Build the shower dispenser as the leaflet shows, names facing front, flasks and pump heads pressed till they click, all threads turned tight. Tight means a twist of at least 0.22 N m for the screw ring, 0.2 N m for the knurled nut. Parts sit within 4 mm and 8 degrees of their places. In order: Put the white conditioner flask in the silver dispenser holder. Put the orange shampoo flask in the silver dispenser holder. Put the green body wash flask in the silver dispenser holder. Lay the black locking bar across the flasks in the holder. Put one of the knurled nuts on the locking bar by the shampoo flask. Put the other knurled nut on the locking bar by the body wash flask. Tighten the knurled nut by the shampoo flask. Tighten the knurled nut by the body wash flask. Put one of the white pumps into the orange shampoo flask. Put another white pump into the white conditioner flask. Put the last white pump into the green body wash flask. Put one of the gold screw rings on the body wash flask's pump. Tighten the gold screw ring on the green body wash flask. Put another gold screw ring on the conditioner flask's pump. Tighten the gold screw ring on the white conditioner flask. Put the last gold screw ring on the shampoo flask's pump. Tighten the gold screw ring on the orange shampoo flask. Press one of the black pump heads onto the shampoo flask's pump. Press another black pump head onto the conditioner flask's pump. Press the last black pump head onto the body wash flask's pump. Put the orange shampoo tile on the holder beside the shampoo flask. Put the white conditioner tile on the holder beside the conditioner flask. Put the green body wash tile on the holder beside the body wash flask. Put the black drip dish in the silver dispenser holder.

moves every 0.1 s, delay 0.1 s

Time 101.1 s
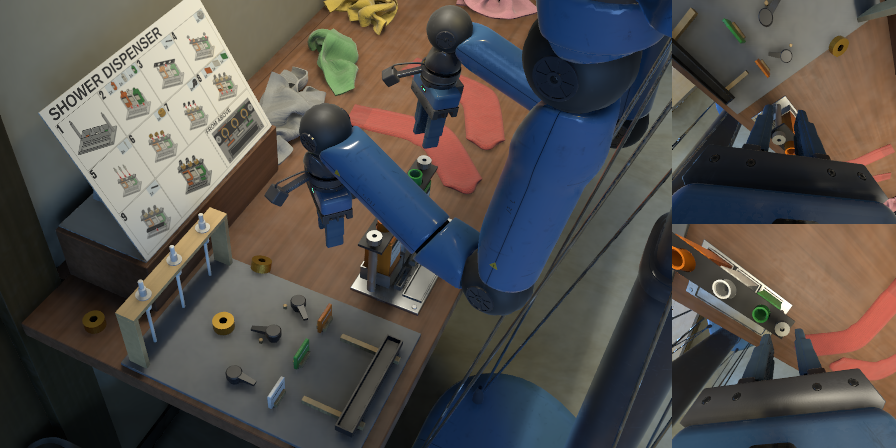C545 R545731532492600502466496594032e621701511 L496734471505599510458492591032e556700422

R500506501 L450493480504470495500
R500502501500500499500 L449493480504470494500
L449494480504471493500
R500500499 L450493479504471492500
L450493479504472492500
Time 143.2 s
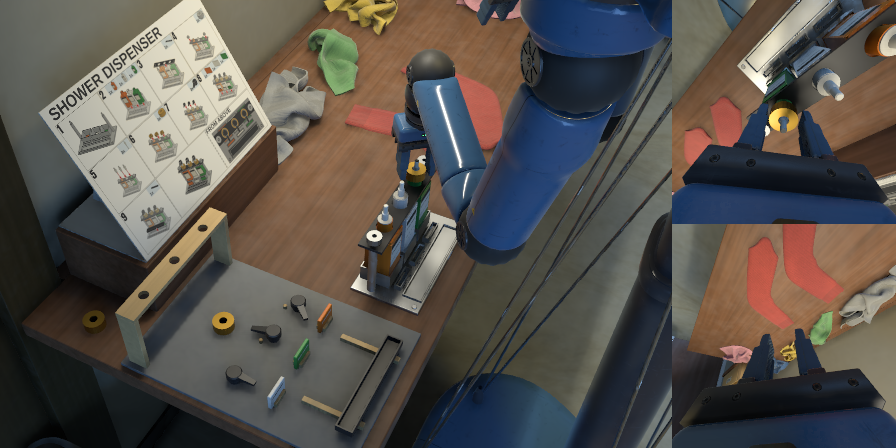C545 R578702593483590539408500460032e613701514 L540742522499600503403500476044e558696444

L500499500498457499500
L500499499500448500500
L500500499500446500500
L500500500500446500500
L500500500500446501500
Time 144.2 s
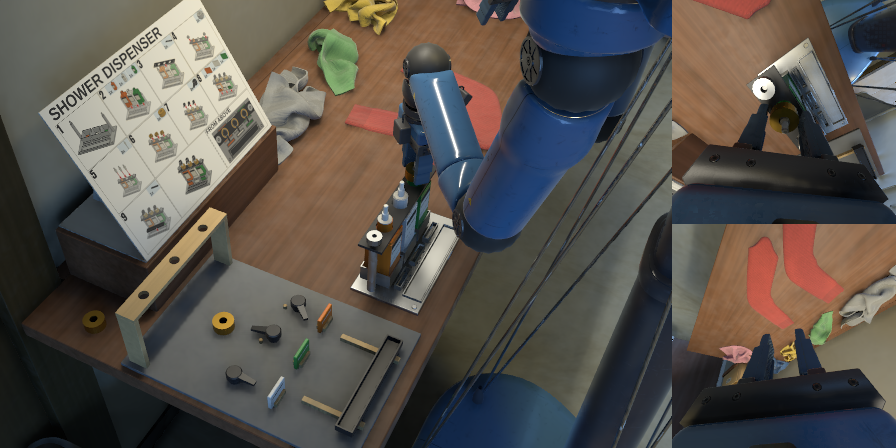C545 R579702593483590539408500460032e613701514 L540742522500600500553500415044e558696445

L500500500500447500500
L500500500500446500500
L500500500500450500500
L500500500500470500500
L500500500500489500500
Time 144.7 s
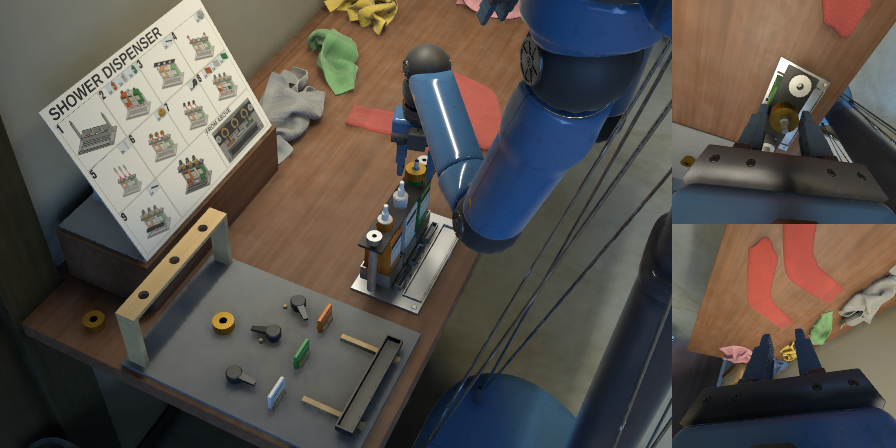C545 R578702593483590539408500460032e613701514 L540742522500600500600500494044e558696445

hold
L500500500500501500460
L500499500500501500460
L501499500500500500460
L501500500500500500460
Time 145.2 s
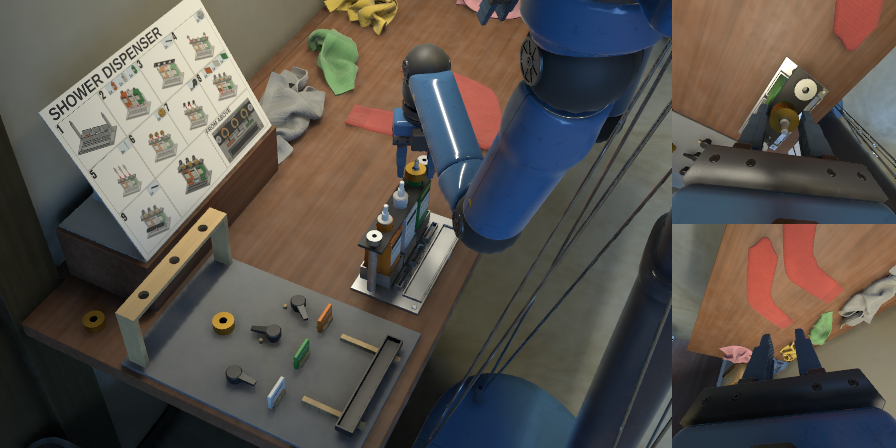C545 R579702593483590539408500460032e613701514 L540742522500600500600500498037e558696445

L500500500
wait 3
L500501500
hold
hold
L500501500500525500500
L500501500500550500500
L500501500500557500500
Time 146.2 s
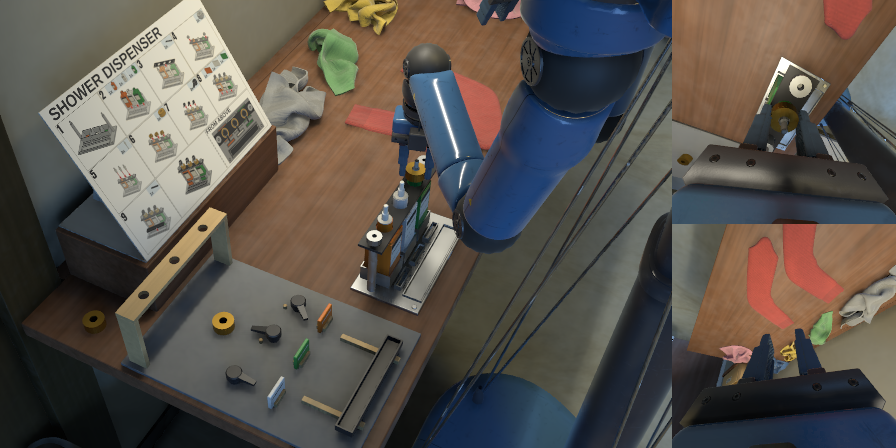C545 R579702593483590539408500460032e613701514 L540742522500600500592500462037e558696445

L500501500500558500500
L500501500500559500500
L500501500500559500500
L500501500500558500500
L500501500500558500500
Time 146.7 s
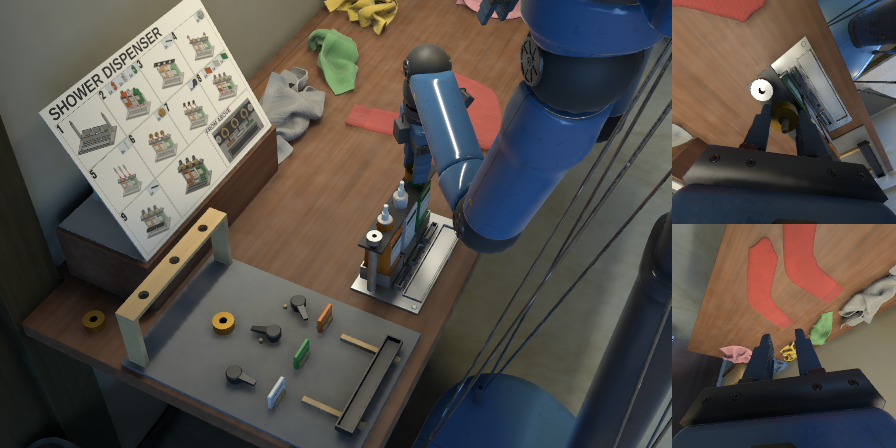C545 R579702593483590539408500460032e613701514 L540742522500600500506500400037e558696445

L500501500500558500500
L500501500500558500500
L500501500500558500500
L500501500500558500500
L500501500500558500500
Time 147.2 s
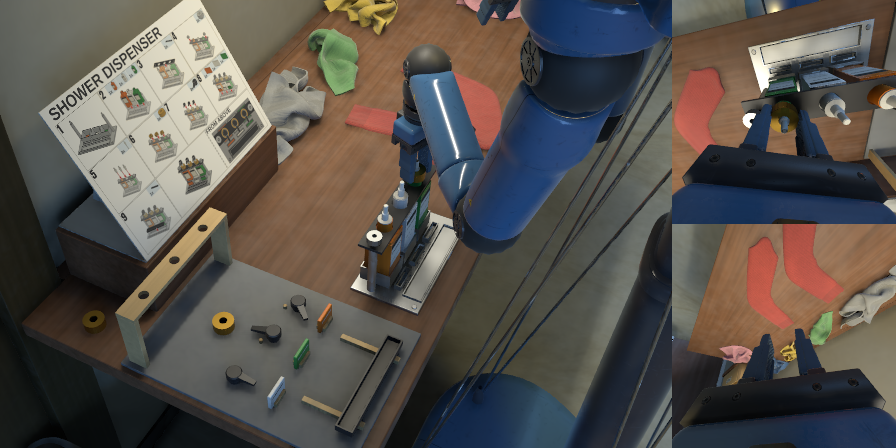C545 R579702593483590539408500460032e613701514 L540743522500600500413500450037e558696445

L500501500500558500500
L500501500500558500500
L500501500500558500500
L500501500500558500500
L500501500500558500500
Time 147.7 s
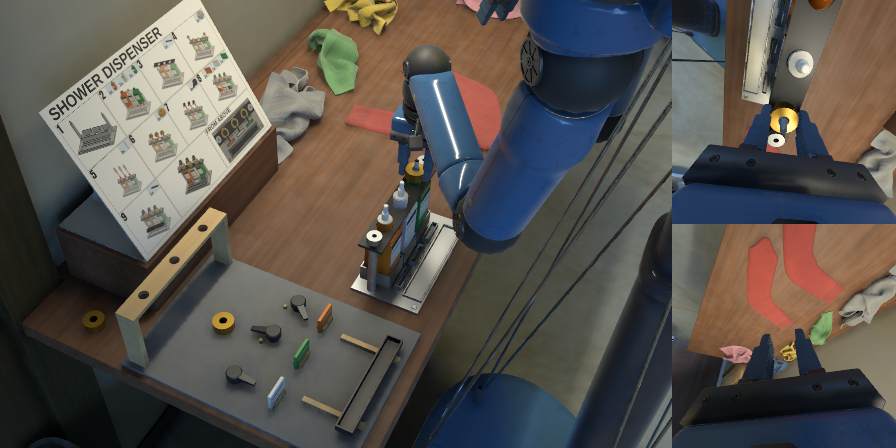C545 R579702593483590539408500460032e613701514 L540743522500600500417500556037e558696445

L500501500500558500500
L500501500500559500500
L500501500500559500500
L500501500500558500500
L500501500500558500500
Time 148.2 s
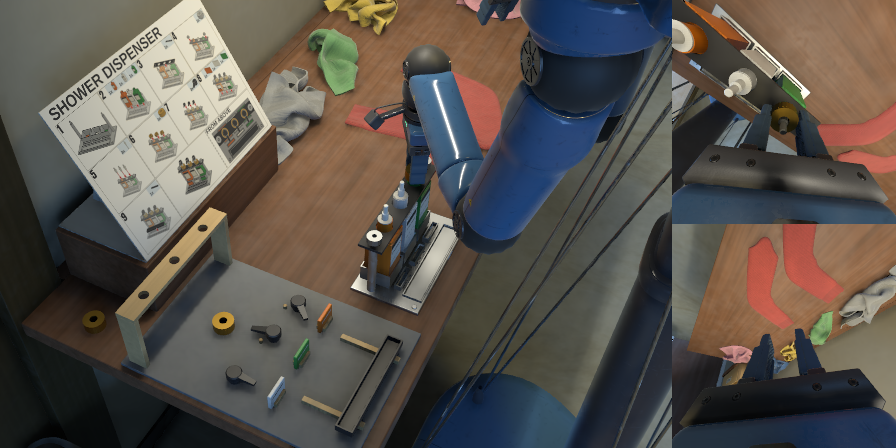C545 R579702593483590539408500460032e613701514 L540743522500600500514500599037e558696445

L500501500500558500500
L500501500500558500500
L500501500500554500510
L500501500500533500508
L500501500500511500500
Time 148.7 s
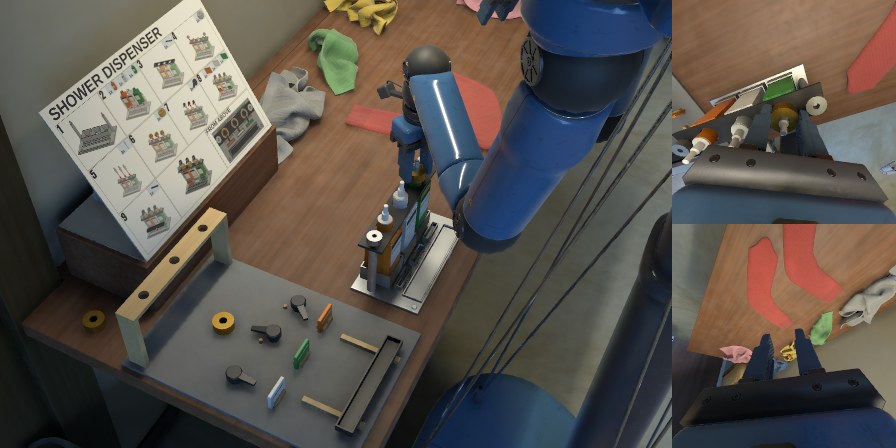C545 R579702593483590539408500460032e613701514 L540743522500600500589500546045e558696445

L500500500500502500500
hold
hold
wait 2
L500498500
L500495500500496500500
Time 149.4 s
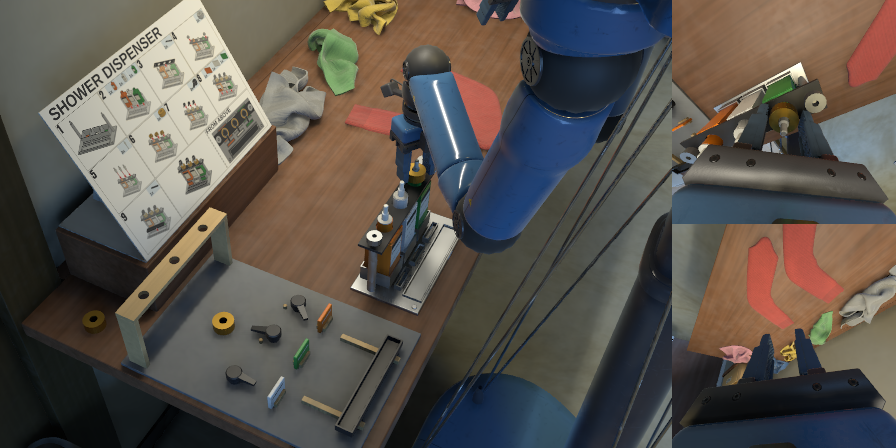C545 R579702593483590539408500460032e613701514 L540743522500600500589500545045e558696445

L500496500500475500500
L500499500500453500500
L500500499500444500500
L500500499500443500500
L500500500500442500500
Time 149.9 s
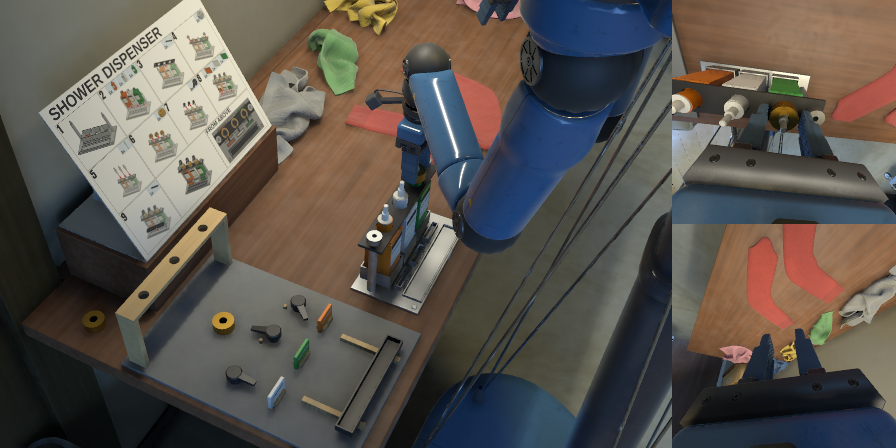C545 R579702593483590539408500460032e613701514 L540742522500600500529500596045e558696445

L500500500500442500500
L501500500500442500500
L501500500500442500500
L500500500500442500500
L500500500500442500500
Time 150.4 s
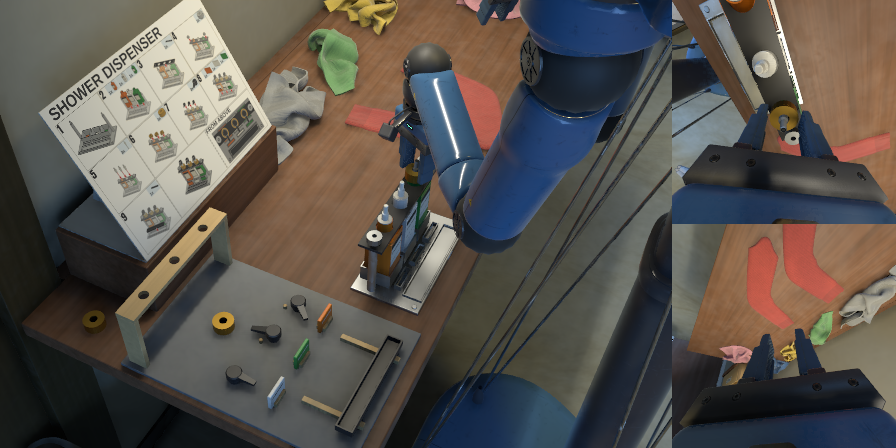C545 R579702593483590539408500460032e613701514 L540742522500600500427500568045e558696445

L500500500500442500500
L500500500500442500500
L500500500500442500500
L500500500500442500500
L500500499500442500500
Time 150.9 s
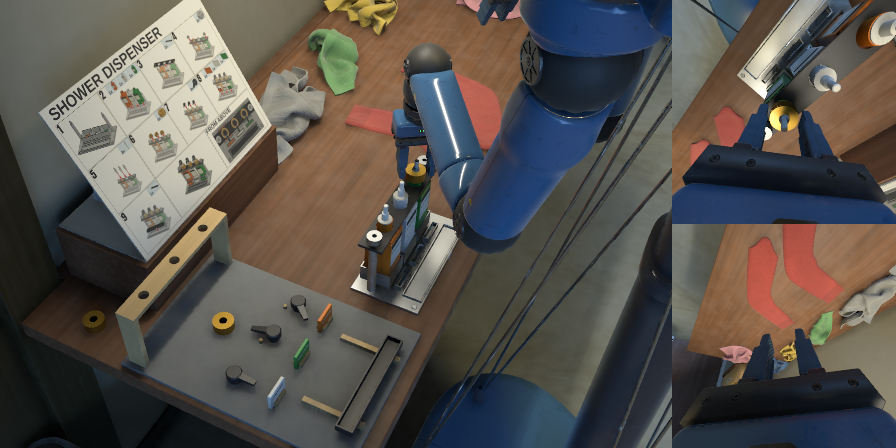C545 R578702593483590539408500460032e613701514 L540742522499600500407500464045e558696445

L500499499500442500500
L500499500500442500500
L500500500500442500500
L500500500500442500500
L500500500500442500500
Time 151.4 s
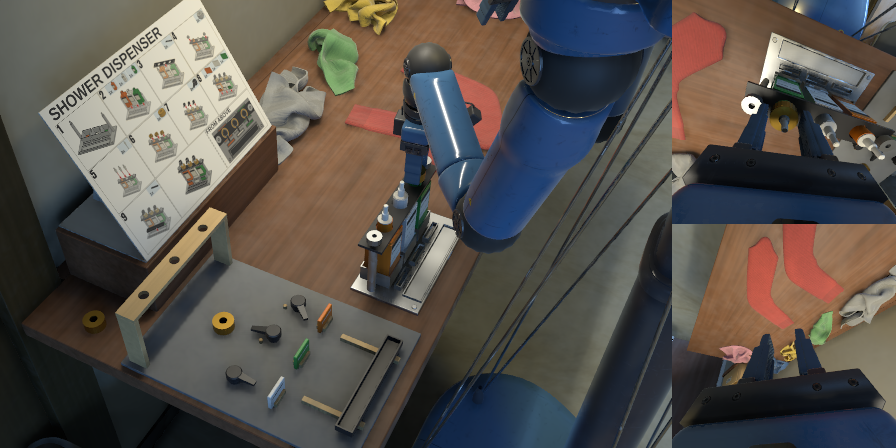C545 R579702593483590539408500460032e613701514 L540742522500600500491499400045e558696445

L500500500501442500500
L500500500501442500500
L500500500500442500500
L500500500500442500500
L500500500500442500500
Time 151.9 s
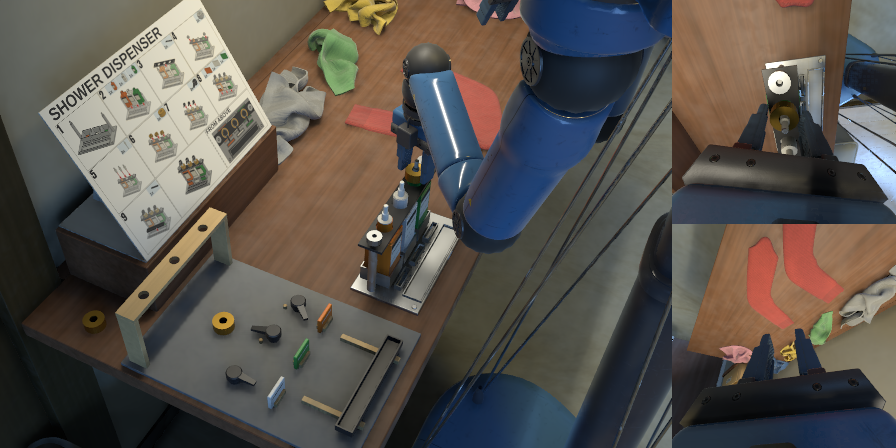C545 R579702593483590539408500460032e613701514 L540742522500600500585500448045e558696445

L500500500500446500460
L500499500500466500460
L500499500500489500460
L500500500500499500464
L500500500500500500500
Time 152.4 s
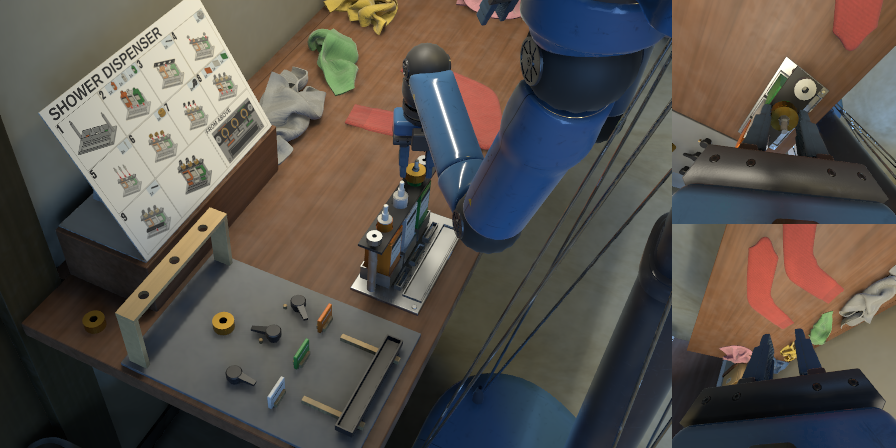C545 R579702593483590539408500460032e613701514 L540742522500600500600500498037e558696445

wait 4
L500500500500525500500
L500500500500550500500
L500500500500557500500
L500500500500557500500
L500500500500558500500
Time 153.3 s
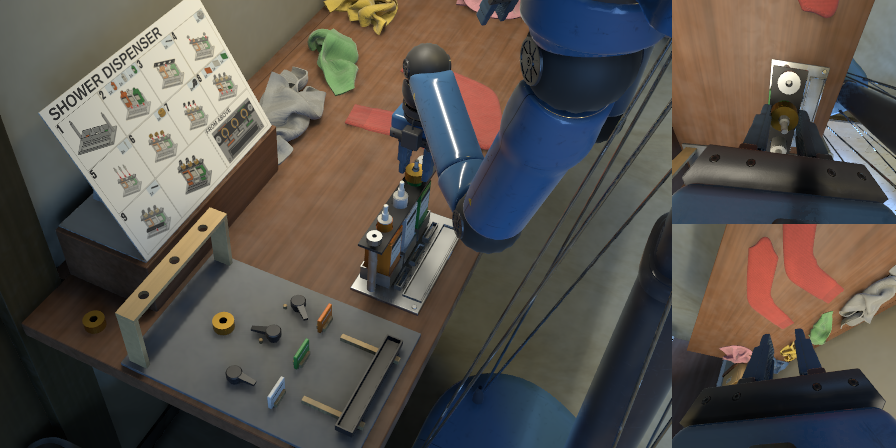C545 R579702593483590539408500460032e613701514 L540742522500600500575500434037e558696445

L500500500500558500500
L500500500500558500500
L500500500500558500500
L500500500500559500500
L500500500500559500500
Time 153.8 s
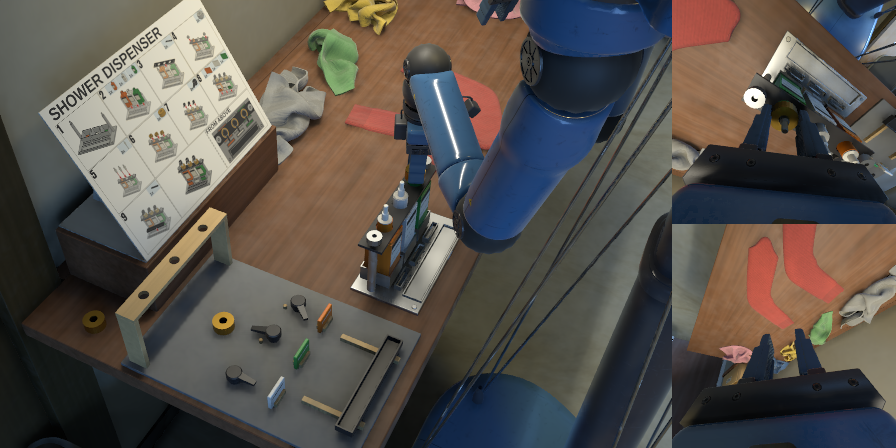C545 R579702593483590539408500460032e613701514 L540742522500600500473500404037e558696445

L500500500500558500500
L500500500500558500500
L500500500500558500500
L500500500500558500500
L500500500500558500500
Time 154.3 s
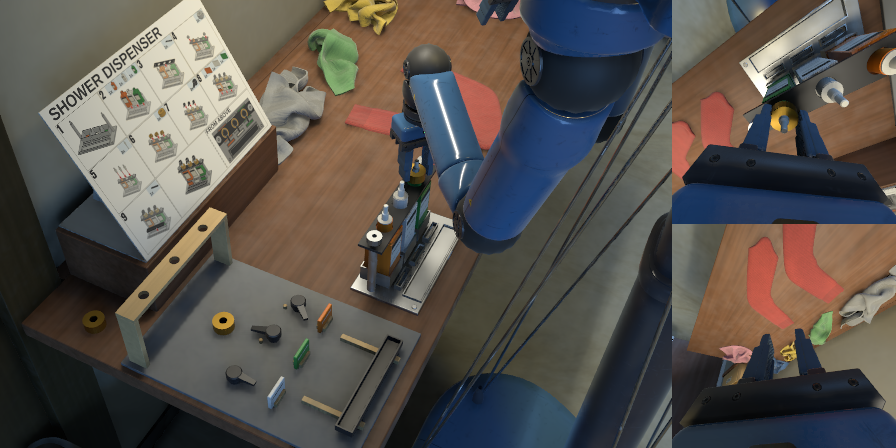C545 R578702593483590539408500460032e613701514 L540743522500600500402500482037e558696445

L500500500500558500500
L500500500500558500500
L500500500500558500500
L500500500500558500500
L500500500500558500500
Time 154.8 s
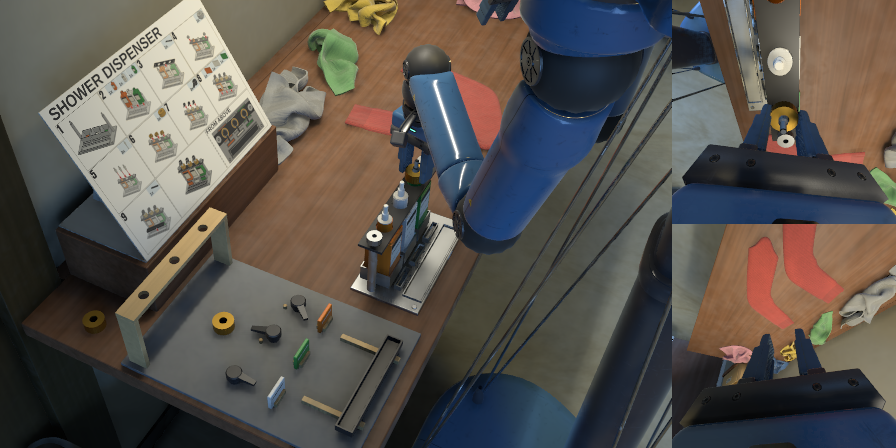C545 R579702593483590539408500460032e613701514 L540743522500600500440500580037e558696445

L500500500500558500500
L500500500500558500500
L500500500500558500500
L500500500500558500500
L500500500500558500500
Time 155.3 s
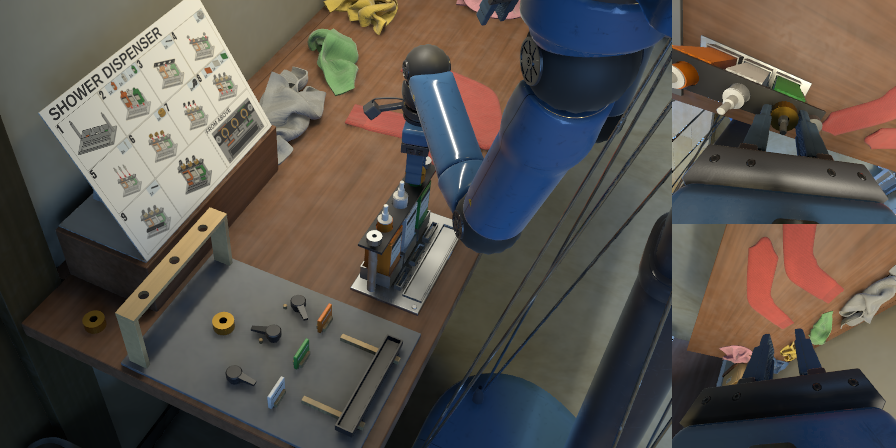C545 R579702593483590539408500460032e613701514 L540743522500600500545500589037e558696445

L500500500500554500510
L500500500500534500508
L500499500500512500500
hold
hold
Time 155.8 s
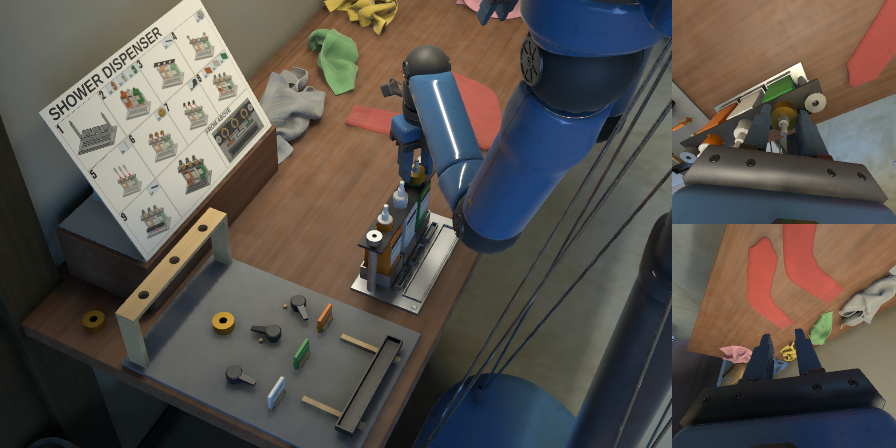C545 R579702593483590539408500460032e613701514 L540743522500600500590500544044e558696445

hold
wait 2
L500498500
L500496500500496500500
L500497500500476500500
L500499500500455500500
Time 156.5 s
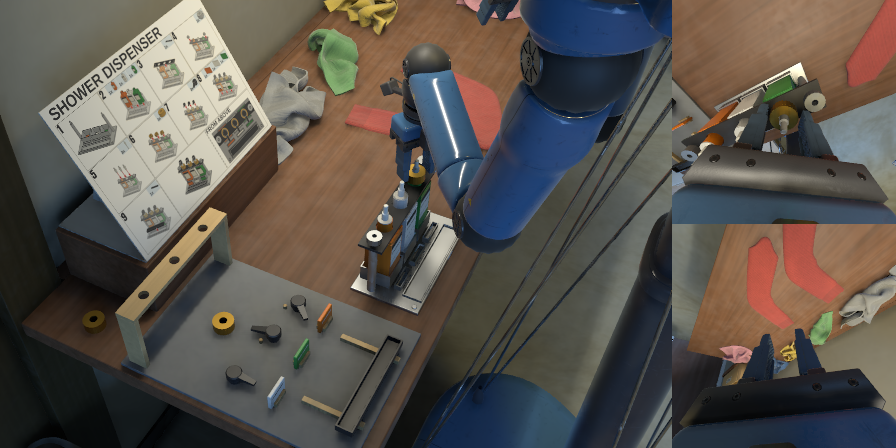C545 R578702593483590539408500460032e613701514 L540742522500600500586500551045e558696445

L500500499500446500500
L500500499500444500500
L500500500500444500500
L501500500500444500500
L501500500500444500500
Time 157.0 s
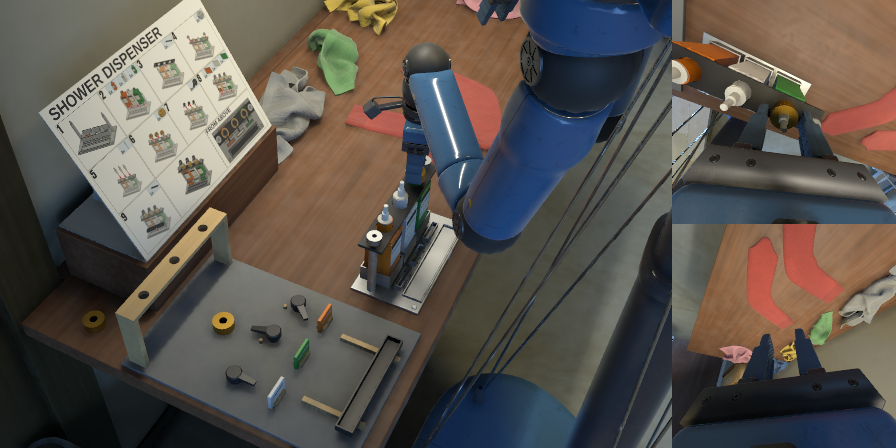C545 R578702593483590539408500460032e613701514 L540742522500600500500500600045e558696445

L500500500499444500500
L500500500499444500500
L500500500500444500500
L500500500500444500500
L500500500500445500500
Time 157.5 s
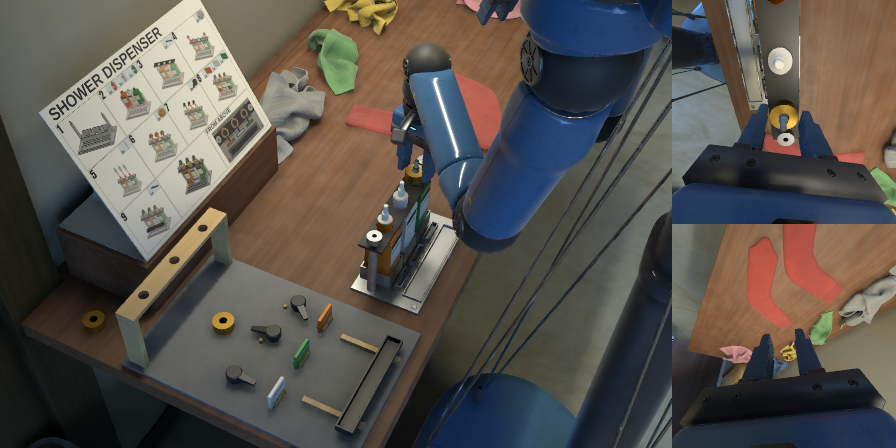C545 R578702593483590539408500460032e613701514 L540742522500600500412500547045e558696445

L500500500500444500500
L500500500500444500500
L500500500500444500500
L500500499500444500500
L500500499500444500500
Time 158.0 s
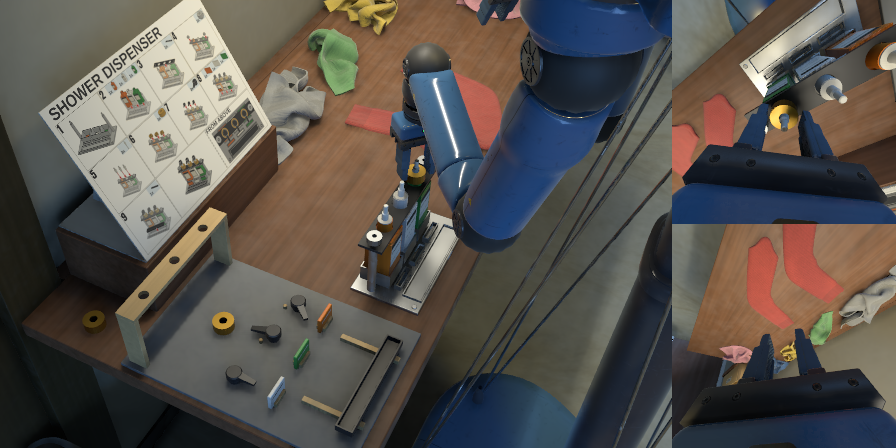C545 R579702593483590539408500460032e613701514 L540742522500600500417500445045e558696445

L500499500500445500500
L500499500500445500500
L500500500500444500500
L500500500500444500500
L500500500500444500500
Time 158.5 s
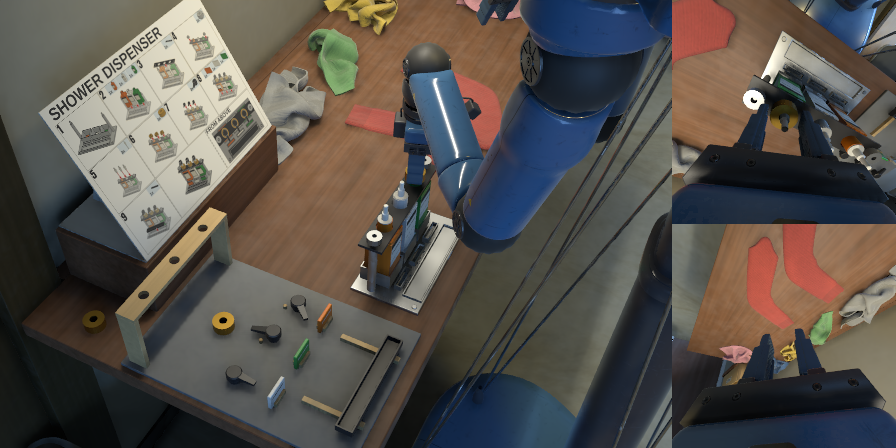C545 R579702593483590539408500460032e613701514 L540742522500600500509500400045e558696445

L500500500500444500500
L500500500500444500500
L500500500500444500500
L500500500500448500460
L500500500500468500460
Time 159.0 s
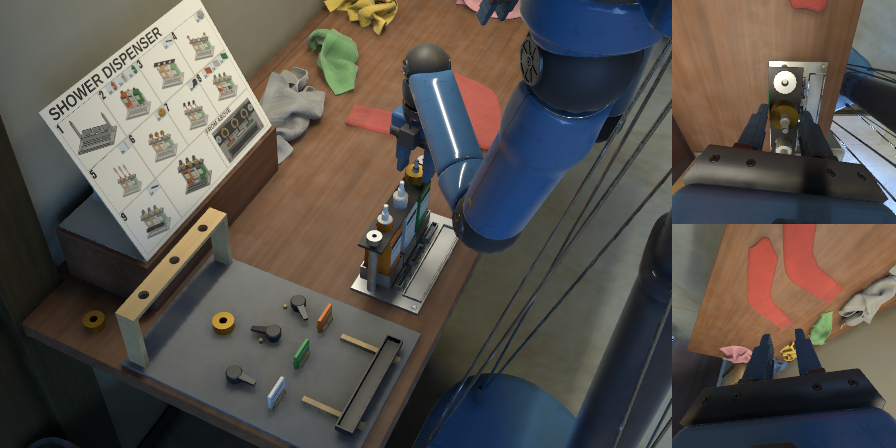C545 R579702593483590539408500460032e613701514 L540742522500600500591500459045e558696445

L501499500500489500460
L501499500500498500460
L500499500
hold
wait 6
L500498500500523500500
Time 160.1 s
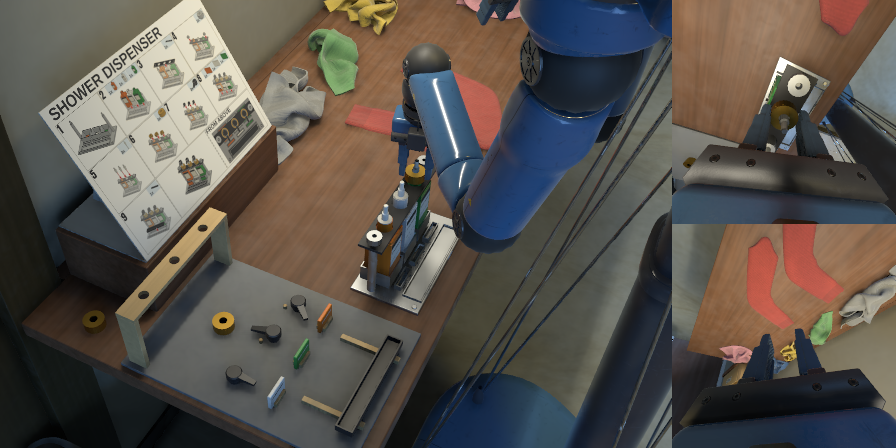C545 R578702593483590539408500460032e613701514 L540742522500600500597500477037e558696445

L500499500500546500500
L500499500500554500500
L500499500500554500500
L500499500500554500500
L500499500500554500500
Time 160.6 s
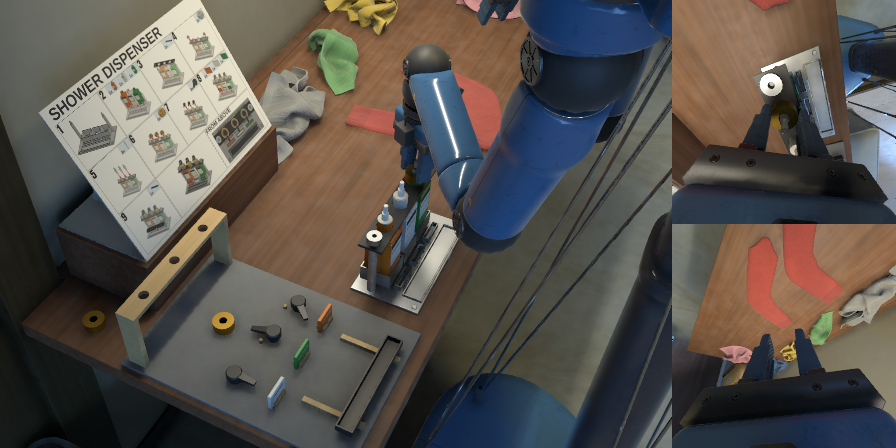C545 R579702593483590539408500460032e613701514 L540742522500600500537500407037e558696445

L500499500500554500500
L500499500500553500500
L500499500500553500500
L500499500500554500500
L500499500500554500500
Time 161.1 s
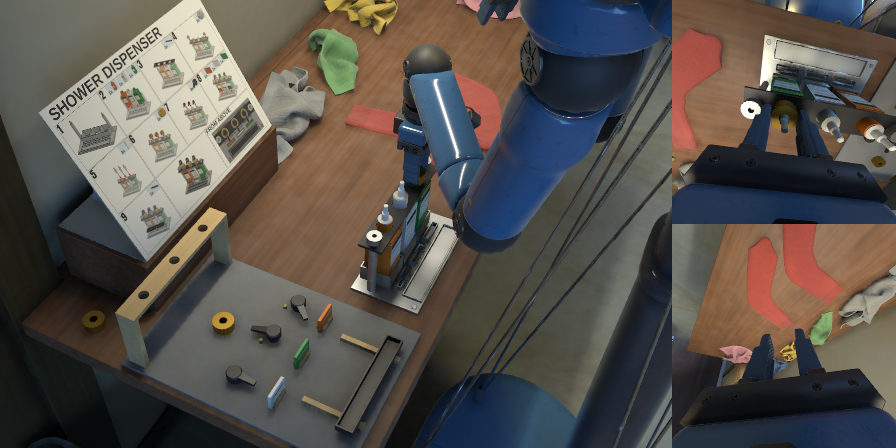C545 R578702593483590539408500460032e613701514 L540742522500600500439500421037e558696445

L500499500500554500500
L500499500500554500500
L500499500500554500500
L500499500500554500500
L500499500500554500500
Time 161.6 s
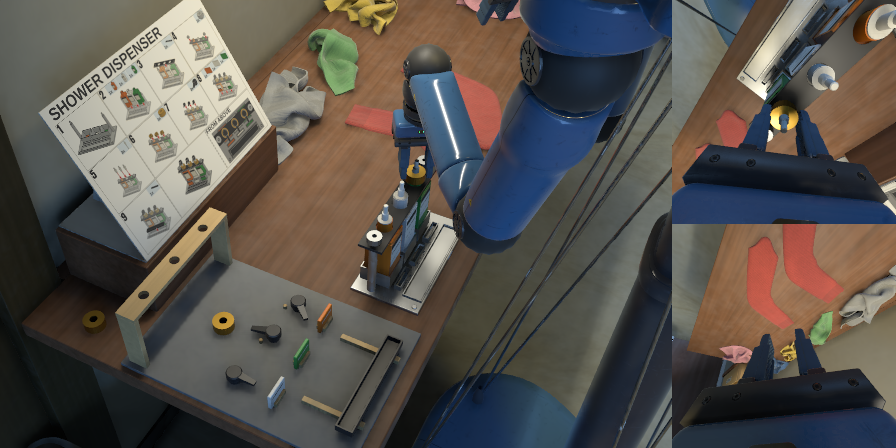C545 R578702593483590539408500460032e613701514 L540743522500600500401500512037e558696445

L500499500500554500500
L501499500500554500500
L501499500500554500500
L501499500499554500500
L501499500499554500500
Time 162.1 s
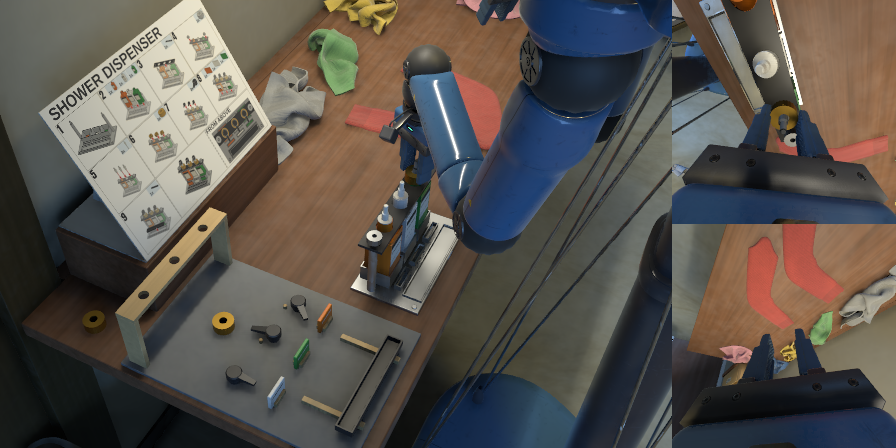C545 R578702593483590539408500460032e613701514 L540743522500600500459500591037e558696445

L501499500500554500500
L500499500499554499500
L500499500500552500500
L500499500500532500500
L501499500500513500500
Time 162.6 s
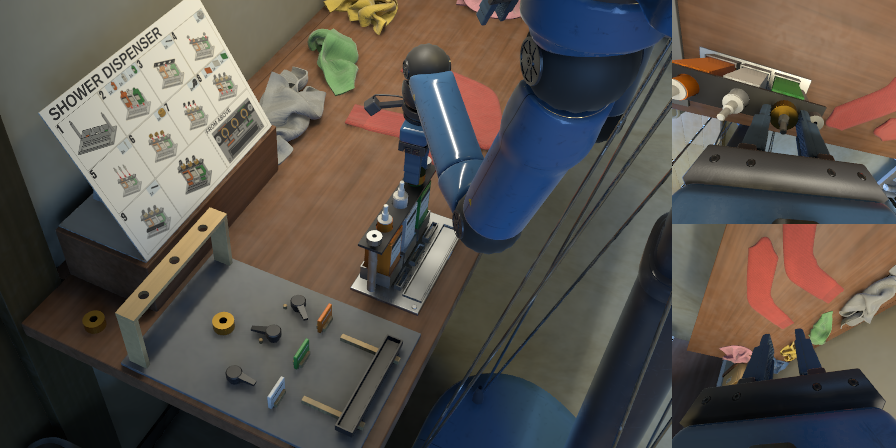C545 R578702593483590539408500460032e613701514 L540743522500600500543500590038e558696445

hold
hold
L500499500500502500510
L500499500500502500507
hold
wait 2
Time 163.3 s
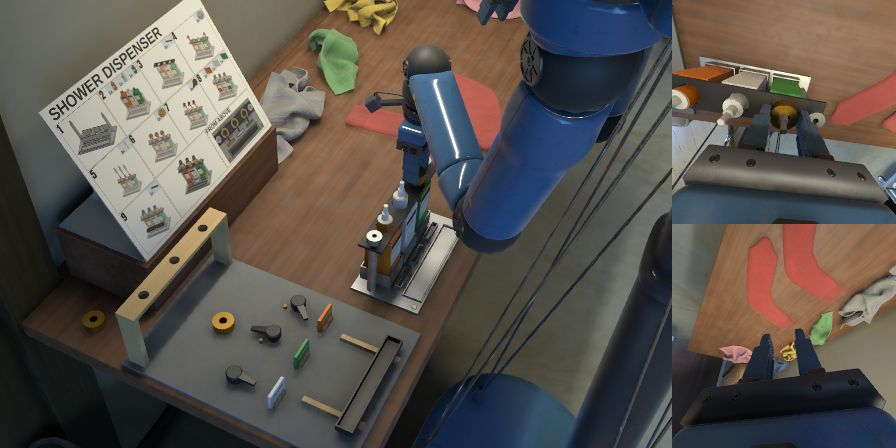C545 R579702593483590539408500460032e613701514 L540742522500600500545500589044e558696445

hold
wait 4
L500501499
hold
hold
L500488499
